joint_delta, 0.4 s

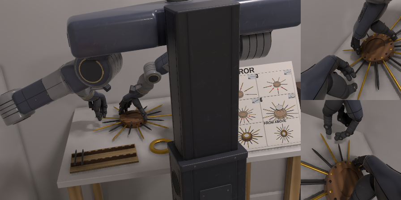R joints 2 85 -125 68 67 -25 47, 544 83 831, -1 0 -100, 74 68 0, 96, tips 15 -18 120, 21 113 121, 4 112 123, -13 106 122, -28 102 104. L joints 63 66 -99 93 60 -46 9, 524 219 865, 0 0 -100, -89 46 0, 10, tips 15 -34 124, 23 -59 125, 7 -59 125, -10 -40 65, -22 -40 58. Torso joints 603. Base. Camera -773 248 1479, 90 -17 -40, -22 -97 -9

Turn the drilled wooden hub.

R490493532528374389712500t501491494i500505494m500509492r500510494l501511493 L600537462535717508182499t500499500i500501500m500500500r500500500l501501501 B500500500
